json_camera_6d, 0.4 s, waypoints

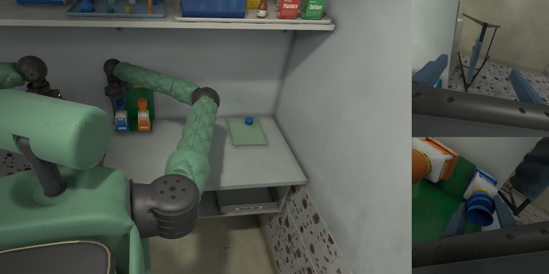R -451 -165 1421, -6 77 63, -61 47 -64, 46. L -587 -63 1033, -6 78 63, -98 8 -19, 110. Camera 957, 6 -77 -63
{"right": {"position": [-0.451, -0.165, 1.421], "rotation": [0.790, 0.421, -0.446, -0.610, 0.471, -0.637], "gripper": 0.046}, "left": {"position": [-0.587, -0.063, 1.033], "rotation": [0.194, 0.626, -0.755, -0.979, 0.079, -0.185], "gripper": 0.110}}

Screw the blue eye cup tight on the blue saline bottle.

{"right": {"position": [-0.451, -0.165, 1.422], "rotation": [0.065, 0.632, -0.772, -0.996, -0.001, -0.086], "gripper": 0.042}, "left": {"position": [-0.586, -0.063, 1.032], "rotation": [0.193, 0.626, -0.755, -0.980, 0.080, -0.185], "gripper": 0.110}}
